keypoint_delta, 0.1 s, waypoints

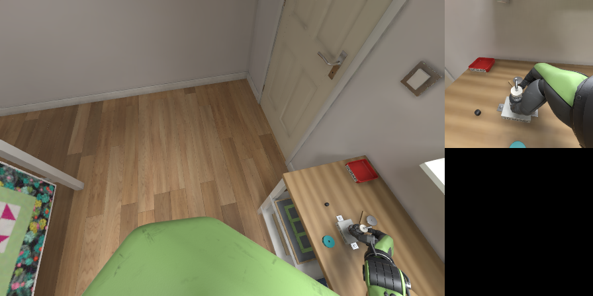R 495 710 78, -5 84 54, 100 0 9, 19, tips 15 23 124, 15 70 125, 6 44 70, -10 40 62. Base. Camera 789, 0 86 51, 100 0 0

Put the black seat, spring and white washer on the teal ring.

R500493500515500501486500499t501514497i502486497m500500497r500500497 B500500500
